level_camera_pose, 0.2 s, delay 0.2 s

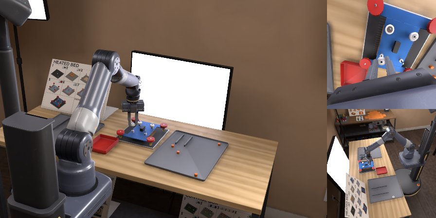R -128 890 1762, -1 100 0, 99 1 16, 23. Base. Camera 976, 1 42 91, 100 -3 0
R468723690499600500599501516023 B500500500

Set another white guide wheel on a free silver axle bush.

R468725691499600500599501516000
